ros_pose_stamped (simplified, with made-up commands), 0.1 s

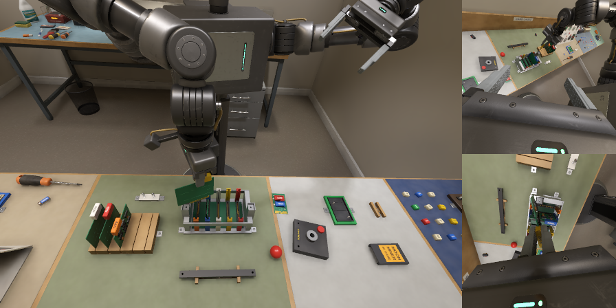R 548 -174 221, 0 0 -100, -99 -14 0, 11. L 452 198 471, 26 -77 -58, -79 -51 33, 110. Base. Camera 873 -222 639, -66 26 -71, 29 95 7
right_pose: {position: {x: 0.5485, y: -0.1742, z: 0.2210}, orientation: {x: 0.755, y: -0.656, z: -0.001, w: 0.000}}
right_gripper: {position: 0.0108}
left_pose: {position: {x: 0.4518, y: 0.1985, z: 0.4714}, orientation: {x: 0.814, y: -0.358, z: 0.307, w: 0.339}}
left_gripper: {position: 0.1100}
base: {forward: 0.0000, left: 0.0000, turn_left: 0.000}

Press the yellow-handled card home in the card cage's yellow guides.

right_pose: {position: {x: 0.5469, y: -0.1491, z: 0.2209}, orientation: {x: 0.850, y: -0.526, z: -0.001, w: 0.000}}
right_gripper: {position: 0.0000}
left_pose: {position: {x: 0.4517, y: 0.1983, z: 0.4715}, orientation: {x: 0.814, y: -0.358, z: 0.308, w: 0.339}}
base: {forward: 0.0001, left: 0.0000, turn_left: 0.000}
